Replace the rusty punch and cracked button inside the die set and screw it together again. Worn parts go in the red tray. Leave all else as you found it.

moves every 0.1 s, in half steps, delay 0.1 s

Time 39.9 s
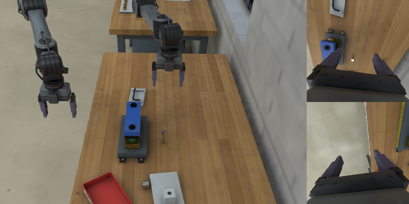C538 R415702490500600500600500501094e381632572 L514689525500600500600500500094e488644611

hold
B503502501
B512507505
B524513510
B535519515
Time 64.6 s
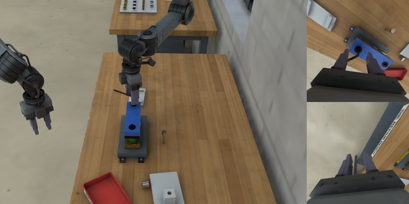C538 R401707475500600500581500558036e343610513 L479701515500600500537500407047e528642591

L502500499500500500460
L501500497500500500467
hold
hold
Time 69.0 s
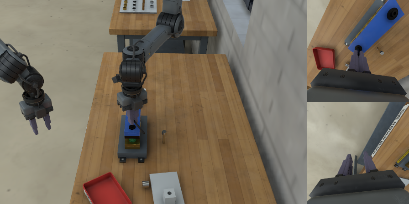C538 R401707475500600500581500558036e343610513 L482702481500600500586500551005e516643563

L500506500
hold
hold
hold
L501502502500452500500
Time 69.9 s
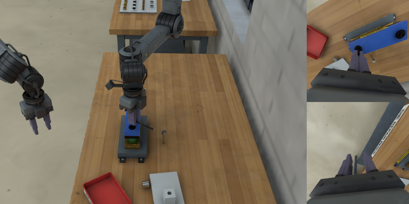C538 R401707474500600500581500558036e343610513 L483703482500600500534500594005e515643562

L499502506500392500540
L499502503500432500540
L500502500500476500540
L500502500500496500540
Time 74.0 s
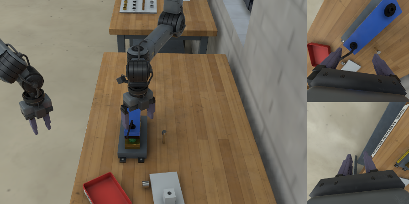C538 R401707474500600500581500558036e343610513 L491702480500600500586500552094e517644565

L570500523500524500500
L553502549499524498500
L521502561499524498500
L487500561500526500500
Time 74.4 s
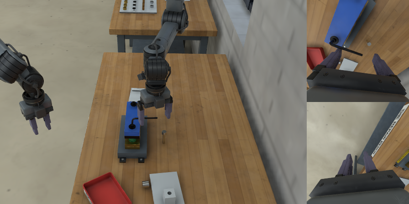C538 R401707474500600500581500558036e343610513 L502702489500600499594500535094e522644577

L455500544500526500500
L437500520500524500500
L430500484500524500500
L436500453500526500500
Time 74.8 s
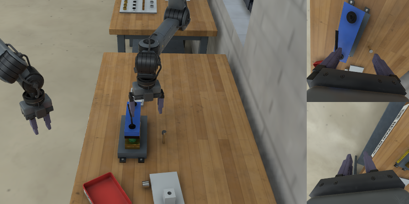C538 R401707475500600500581500558036e343610513 L490702493500600499599500516094e522644577

L458498429501526502500
L486498416501526502500
L521498419500526500500
L551498435500524500500
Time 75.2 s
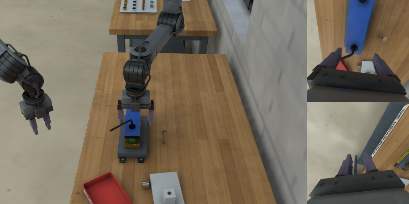C538 R401707474500600500581500558036e343610513 L485702479500600500600500498094e516644566

L569500467500524500500
L572500496498524501500
L557500529500524500500
L537500552499526498500
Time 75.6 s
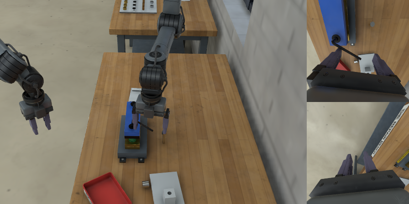C538 R401707474500600500581500558036e343610513 L499702473499600500598501479094e516643561

L505500562499526498500
L472500559500524500500
L440500537500524500500
L426500511500526500500
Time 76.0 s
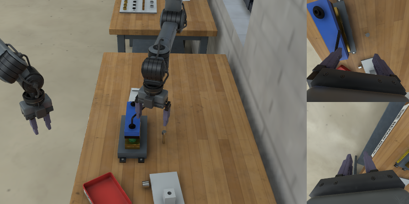C538 R401707475500600500581500558036e343610513 L496701486500600499591500458094e519644574

L424500478502526499500
L433500448503526501500
L460498424501524502500
L488498417498524501500
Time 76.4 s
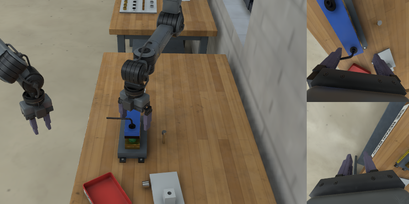C538 R401707474500600500581500558036e343610513 L482702476500600500581500441094e514643561

L524498427498526501500
L550498445500526500500
L564500477500524500500
L565500508498524501500
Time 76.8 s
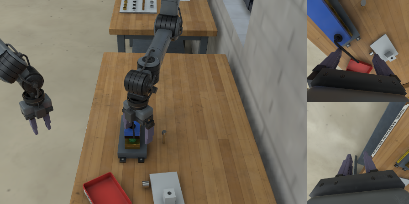C538 R401707474500600500581500558036e343610513 L491701464500600500568500426094e513641552

L546500541500524500500
L522500562500524500500
L487500571500526500500
L455502570500526500460
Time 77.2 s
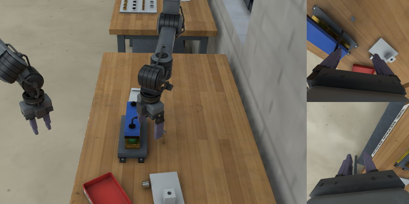C538 R401707474500600500581500558036e343610513 L496701476499600500552500415093e515643564

L420502545500526500460
L404500518502524499460
L436498501502514499500
L477498498500504500460
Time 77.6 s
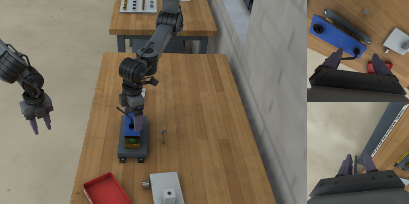C538 R401707474500600500581500558036e343610513 L480701482500600500538500407081e515644566

L498500501499500503460
L502500499499498503460
L497500499500500500500
L500502500500500500509
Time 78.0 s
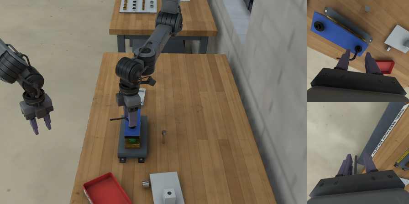C538 R401707474500600500581500558036e343610513 L479701483500600500537500407031e514643565

L503500501
hold
hold
hold
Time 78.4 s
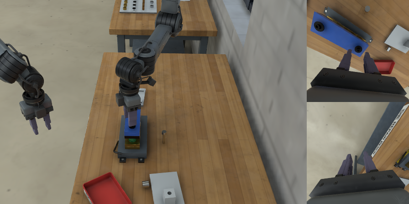C538 R401707475500600500581500558036e343610513 L479701483500600500537500407052e514644565

hold
hold
hold
R519508500500472500530 L520502516500500500481
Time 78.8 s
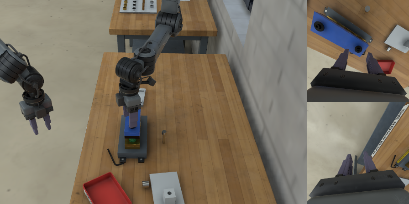C538 R401707474500600500581500558036e343610513 L479701483500600500537500407054e514644565

R538516499500440500500 L545506535
R558522500500414500500 L568512553
R564524499500400500500 L578512564
R568526498500394500500 L584512569
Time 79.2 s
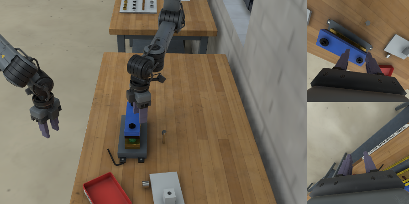C538 R412711474500600500534500594047e352613507 L492703493500600500537500407035e518644579

R568526498500392500500 L585512568
R570526497500392500500 L584512567
R568526498500392500500e562498457 L579512563
R568526498500392500500 L561510549
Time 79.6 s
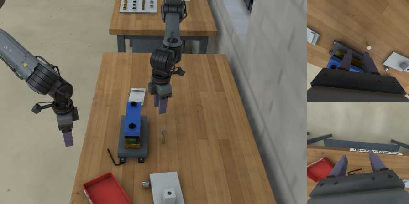C538 R427717474500600500453500588066e365614498 L511706508500600500537500407035e519641596

R567526497499392498500 L540506531
R567526497499392498500 L520502516
R567526499500392500500 L506502506
R568526498500392500500
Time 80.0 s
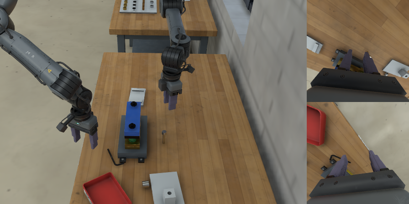C538 R442723474500600501403500525066e382613491 L516706513500600500537500407035e518640601

R565524498500398500500
R551518498499416498500
R535514499499440498500
R516508499500470500500
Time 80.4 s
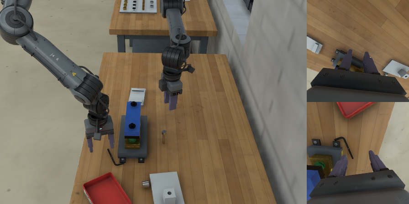C538 R454728473500600500407501462066e397612488 L517706512500600500537500407035e518640600

R507502500
R500500500500500500500
hold
R501502502
R500514500
